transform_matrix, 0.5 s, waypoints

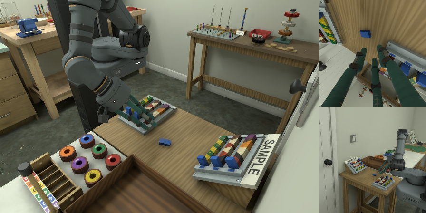R 451 -138 64, 46 46 -76, -39 -66 -64, 34. Base. Camera 829 -522 531, -52 61 -59, 76 64 -1
matrix: 0.797 -0.395 0.457 0.451 -0.591 -0.662 0.460 -0.138 0.121 -0.637 -0.761 0.064; gripper: 0.034
base: 0.000 0.000 0.000

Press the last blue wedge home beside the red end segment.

matrix: 0.084 -0.792 0.604 0.486 -0.920 0.171 0.353 -0.139 -0.383 -0.585 -0.715 0.054
